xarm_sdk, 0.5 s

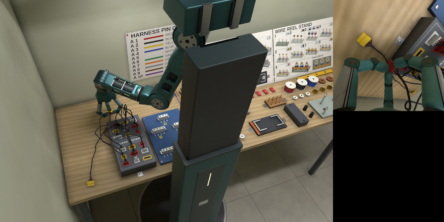R 342 270 843, -22 -3 -98, -98 -1 22, 17, tips 0 -9 130, 18 10 136, -18 10 137. Base. Camera -630 386 1924, 61 -26 -75, -38 -93 2
arm.set_servo_cartesian([341.6, 269.7, 843.2, 167.3, -1.5, -89.3])
arm.set_gripper_position(100)
arm.move_thumb(0.0, -9.4, 129.6)
arm.move_index(18.1, 10.5, 136.4)
arm.move_middle(-17.8, 10.3, 136.6)
base.move(0.0, 0.0, 0.0)

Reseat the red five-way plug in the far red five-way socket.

arm.set_servo_cartesian([283.1, 277.6, 840.4, 154.1, -0.7, -88.4])
arm.set_gripper_position(3)
arm.move_thumb(0.0, -4.4, 128.6)
arm.move_index(-2.9, -1.6, 120.4)
arm.move_middle(3.2, -1.7, 120.5)
